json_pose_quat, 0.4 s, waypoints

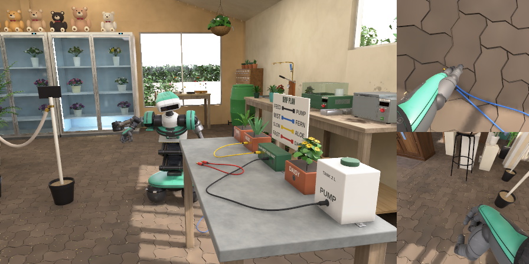R 536 -317 753, 42 20 -88, 9 -98 -18, 13, tips 17 27 107, 17 67 108, 6 43 75, -10 40 66, -21 39 60. L 312 363 89, 76 -21 -62, 47 -48 74, 29, tips 56 -104 74, 27 -144 97, 4 -151 104, -19 -146 96, -40 -122 85. Base. Camera 2787 419 1324, -98 -5 -21, -5 100 -2
{"right": {"position": [0.536, -0.317, 0.753], "rotation": [0.097, -0.970, -0.024, -0.220], "gripper": 0.013, "thumb": [0.017, 0.027, 0.107], "index": [0.017, 0.067, 0.108], "middle": [0.006, 0.043, 0.075], "ring": [-0.010, 0.040, 0.066], "little": [-0.021, 0.039, 0.060]}, "left": {"position": [0.312, 0.363, 0.089], "rotation": [0.297, 0.799, 0.414, 0.321], "gripper": 0.029, "thumb": [0.056, -0.104, 0.074], "index": [0.027, -0.144, 0.097], "middle": [0.004, -0.151, 0.104], "ring": [-0.019, -0.146, 0.096], "little": [-0.040, -0.122, 0.085]}, "base": [0.000, 0.000, 0.000]}

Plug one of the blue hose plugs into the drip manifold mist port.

{"right": {"position": [0.536, -0.317, 0.752], "middle": [0.006, 0.044, 0.075], "ring": [-0.010, 0.040, 0.067]}, "left": {"position": [0.310, 0.362, 0.081], "rotation": [0.297, 0.799, 0.414, 0.319], "thumb": [0.057, -0.104, 0.075], "middle": [-0.001, -0.152, 0.103], "ring": [-0.013, -0.145, 0.096]}}
